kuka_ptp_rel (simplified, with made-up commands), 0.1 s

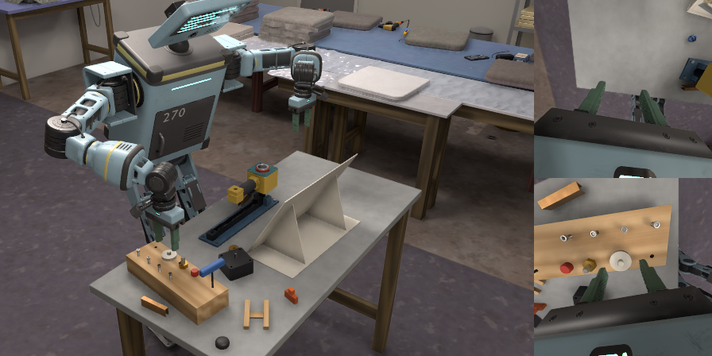R joints 113 59 -104 91 -89 77 -65, 515 -388 108, 0 0 -100, -99 -13 0, 56. L joints 105 77 -78 130 93 -95 59, 361 342 205, 0 0 -100, 10 -100 0, 60. Torso joints 451. Base. Camera 1638 -1111 1042, -62 62 -48, 70 71 2

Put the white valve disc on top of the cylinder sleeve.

R: PTP_REL {A1 -0.93, A2 -0.35, A3 -0.12, A4 -0.53, A5 -0.37, A6 -0.92, A7 -0.07}
L: PTP_REL {A1 0.01, A2 0.04, A3 0.01, A4 0.07, A5 0.01, A6 0.00, A7 0.03}
